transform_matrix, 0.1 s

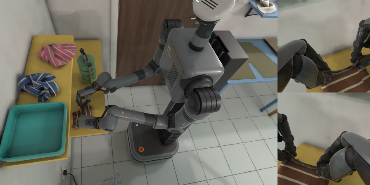R 582 -42 83, 30 46 -83, 94 0 34, 0, tips 16 34 124, 24 47 124, 6 47 124, -14 43 56. L 579 45 82, 30 -46 -84, -94 0 -34, 0, tips 15 -35 124, 24 -49 125, 6 -48 125, -14 -43 56. Base. Camera 456 503 1026, -21 -53 -82, -97 18 14
right matrix: -0.160 0.940 0.302 0.582 0.888 0.003 0.460 -0.042 0.432 0.341 -0.835 0.083; gripper: 0.000; thumb: 0.016 0.034 0.124; index: 0.024 0.047 0.124; middle: 0.006 0.047 0.124; ring: -0.014 0.043 0.056
left matrix: -0.150 -0.942 0.300 0.579 -0.890 -0.004 -0.456 0.045 0.431 -0.335 -0.838 0.082; gripper: 0.000; thumb: 0.015 -0.035 0.124; index: 0.024 -0.049 0.125; middle: 0.006 -0.048 0.125; ring: -0.014 -0.043 0.056
base: 0.000 0.000 0.000

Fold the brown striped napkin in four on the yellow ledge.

right matrix: -0.126 0.964 0.235 0.595 0.888 0.004 0.460 -0.041 0.442 0.267 -0.856 0.073; thumb: 0.018 0.050 0.119; index: 0.023 0.041 0.121; middle: 0.006 0.041 0.121
left matrix: -0.116 -0.966 0.233 0.593 -0.890 -0.003 -0.455 0.045 0.440 -0.260 -0.859 0.071; thumb: 0.018 -0.052 0.119; index: 0.023 -0.040 0.121; middle: 0.006 -0.040 0.121; ring: -0.013 -0.043 0.056
